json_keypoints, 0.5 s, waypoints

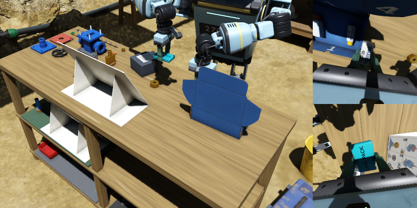R 499 -177 203, 0 -1 -100, 99 -12 0, 56. L 544 27 121, 0 1 -100, -14 -99 -1, 27. Base. Camera 1650 315 924, -70 -32 -63, -42 91 1
{"right": {"points": [499.3, -175.9, 322.6, 461.2, -172.3, 202.7, 536.3, -181.3, 202.4]}, "left": {"points": [544.0, 25.8, 241.3, 540.5, 3.8, 121.0, 546.9, 50.7, 121.6]}, "base": [0.0, 0.0, 0.000]}

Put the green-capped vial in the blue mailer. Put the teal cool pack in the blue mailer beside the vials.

{"right": {"points": [499.0, -176.3, 322.7, 462.7, -172.9, 202.8, 534.1, -181.5, 202.5]}, "left": {"points": [544.3, 25.3, 241.2, 541.0, 4.7, 121.0, 547.0, 48.8, 121.5]}, "base": [16.0, 69.9, -0.016]}
